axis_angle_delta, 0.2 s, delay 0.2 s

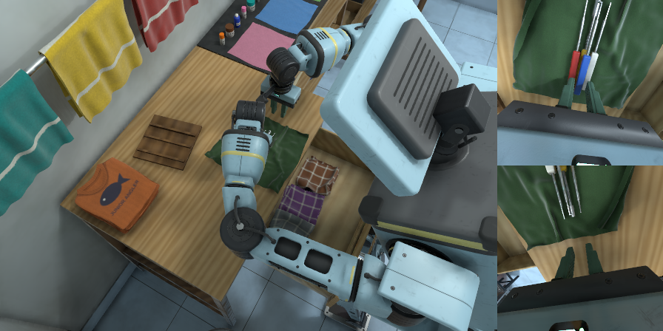R 542 -175 851, 0 0 -100, 100 -1 0, 22. L 543 3 839, 0 -1 -100, -100 3 0, 22. Base. Camera 262 494 1811, 24 -41 -88, -87 -48 -2

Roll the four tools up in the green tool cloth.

right position: -5.6 1.6 -0.6; rotation: -0.07 0.55 -0.83 0.8; gripper: 2.5
left position: -2.0 1.1 1.1; gripper: 2.5
base: 0.0 0.0 0.0
